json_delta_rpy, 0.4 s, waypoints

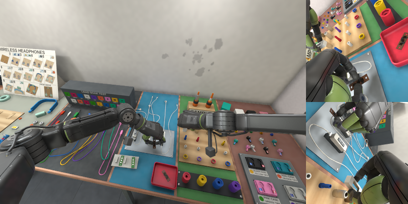R 497 -158 89, 47 -16 -87, 33 94 1, 6, tips 16 31 124, 16 60 125, 7 45 62, -10 43 56, -22 41 50. L 438 -13 38, 1 -4 -100, 2 100 -4, 2, tips 18 -33 107, 19 -56 108, 6 -44 65, -10 -42 58, -22 -41 52. Base. Camera 120 -1 586, 74 -1 -67, -1 -100 0

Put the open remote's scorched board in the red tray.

{"right": {"position": {"x": 0.1, "y": -0.1, "z": 0.0}, "grip": 0.00, "thumb": {"thumb_x": 0.9, "thumb_y": 7.1, "thumb_z": -2.0}, "index": {"index_x": 1.3, "index_y": -8.6, "index_z": -2.8}, "middle": {"middle_x": 0.0, "middle_y": 0.1, "middle_z": 0.0}, "ring": {"ring_x": -0.2, "ring_y": -0.5, "ring_z": 0.4}, "little": {"little_x": 0.4, "little_y": 0.0, "little_z": 0.0}}, "left": {"position": {"x": -87.8, "y": -36.1, "z": -2.8}, "rotation": {"roll": 0.1, "pitch": 0.4, "yaw": 13.3}, "grip": 0.00, "thumb": {"thumb_x": 0.2, "thumb_y": -3.2, "thumb_z": -2.3}, "index": {"index_x": 0.5, "index_y": 4.4, "index_z": -2.6}, "middle": {"middle_x": 0.0, "middle_y": -0.1, "middle_z": 0.0}, "ring": {"ring_x": 0.3, "ring_y": 0.2, "ring_z": 0.0}, "little": {"little_x": 0.6, "little_y": 0.4, "little_z": 0.3}}, "base": {"forward": 0.0, "left": 0.2, "turn_left": 0.0}}
